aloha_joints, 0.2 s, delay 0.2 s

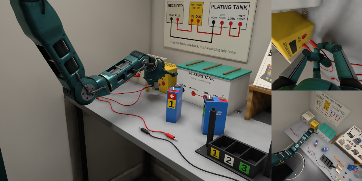R joints 2 17 91 10 -39 -163, 650 47 59, 50 33 -80, -86 27 -42, 16, tips 0 30 105, 9 5 149, -9 5 150. Torso joints 627. Base. Camera -183 -644 437, 67 66 -35, 70 -71 0
[0.026, 0.302, 1.586, 0.166, -0.677, -2.843, 0.11, 0.000, 0.030, 0.105, 0.009, 0.005, 0.149, -0.009, 0.005, 0.150, 0.627, 0.000, 0.000, 0.000]

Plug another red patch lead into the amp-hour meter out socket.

[0.028, 0.330, 1.541, 0.172, -0.660, -2.850, 0.09, 0.000, 0.030, 0.106, -0.006, -0.004, 0.139, 0.007, -0.004, 0.139, 0.627, 0.000, 0.000, 0.000]
